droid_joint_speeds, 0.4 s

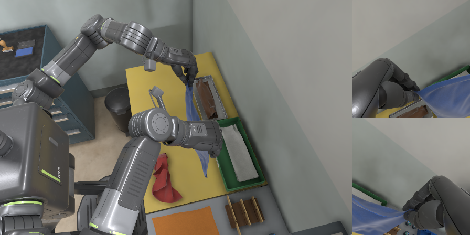R joints 131 30 -107 95 -98 72 -110, 544 -110 456, 17 0 -99, 98 -7 17, 0, tips 14 40 125, 22 50 126, 3 48 125, -12 47 122, -28 49 109. L joints 105 37 -73 96 69 -83 60, 548 117 450, 15 -16 -98, -99 2 -15, 0, tips 14 -43 126, 22 -52 126, 4 -50 126, -13 -47 122, -28 -49 109. Torso joints 339. Base. Camera 431 -357 1037, 7 51 -86, 97 -23 -6

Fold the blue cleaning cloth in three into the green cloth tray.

[-0.01, 0.02, 0.01, 0.01, 0.00, -0.04, -0.07, 1.00, 0.000, 0.000, 0.000, 0.000, 0.000, 0.000, 0.000, 0.000, 0.000, 0.000, 0.000, 0.000, 0.000, 0.000, 0.000, 0.09, -0.12, -0.09, -0.04, -0.11, -0.17, -0.04, 1.00, 0.000, 0.000, 0.000, 0.000, 0.000, 0.000, 0.000, 0.000, 0.000, 0.000, 0.000, 0.000, 0.000, 0.000, 0.000, 0.005, 0.000, 0.000, 0.000]
